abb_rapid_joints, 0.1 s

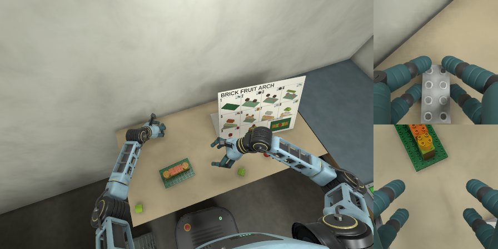R joints 23 49 -37 126 -111 73 -114, 403 -90 950, 15 56 -82, 97 -25 0, 63, tips 19 -40 131, 19 40 131, -19 40 131, -19 -40 131. L joints 45 23 -50 58 -119 44 -114, 660 138 828, 49 -40 -78, -64 -77 -1, 10, tips 19 14 129, 19 -12 128, -19 -21 131, -19 22 131. Torso joints 746. Base. Camera 205 72 1708, 44 -8 -89, -24 -97 -3
T_ROB_R: MoveAbsJ [22.8,48.9,-36.7,125.6,-111.4,73.2,-113.6], vmax, fine, tool0;
T_ROB_R: g_MoveTo 63.5;
T_ROB_R: Set_thumb [18.6,-39.8,131.3];
T_ROB_R: Set_index [18.6,39.9,131.1];
T_ROB_R: Set_middle [-18.6,40.1,131.0];
T_ROB_R: Set_ring [-18.6,-40.0,131.2];
T_ROB_L: MoveAbsJ [44.9,23.2,-50.1,57.8,-118.8,44.3,-113.8], vmax, fine, tool0;
T_ROB_L: g_MoveTo 9.5;
T_ROB_L: Set_thumb [18.6,13.6,129.0];
T_ROB_L: Set_index [18.6,-12.2,128.2];
T_ROB_L: Set_middle [-18.6,-21.1,131.0];
T_ROB_L: Set_ring [-18.6,21.7,131.0];
Set_torso [746.5];
Set_base [0.0,0.0,0.0];

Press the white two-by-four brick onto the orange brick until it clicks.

T_ROB_R: MoveAbsJ [22.8,48.9,-36.7,125.6,-111.5,73.2,-113.6], vmax, fine, tool0;
T_ROB_R: g_MoveTo 63.6;
T_ROB_R: Set_thumb [18.6,-40.0,131.3];
T_ROB_R: Set_index [18.6,40.5,130.9];
T_ROB_R: Set_middle [-18.6,39.4,131.4];
T_ROB_R: Set_ring [-18.6,-40.4,131.0];
T_ROB_L: MoveAbsJ [40.3,32.0,-50.5,75.7,-117.5,49.0,-111.9], vmax, fine, tool0;
T_ROB_L: g_MoveTo 0.0;
T_ROB_L: Set_thumb [18.6,10.6,128.1];
T_ROB_L: Set_index [18.6,-6.6,126.1];
T_ROB_L: Set_middle [-18.6,-6.9,126.0];
T_ROB_L: Set_ring [-18.6,6.8,125.8];
Set_base [0.1,0.1,0.0];
